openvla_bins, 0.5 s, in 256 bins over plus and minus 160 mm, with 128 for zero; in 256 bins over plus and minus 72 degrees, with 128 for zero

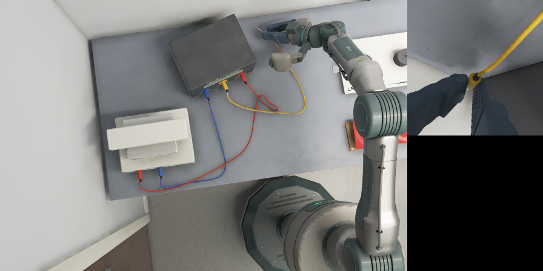R 218 -349 1404, -72 -19 66, -50 81 -31, 11. Base. Camera 2311, -1 -11 -99

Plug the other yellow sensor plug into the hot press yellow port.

147 194 84 133 130 127 1 128 128 128
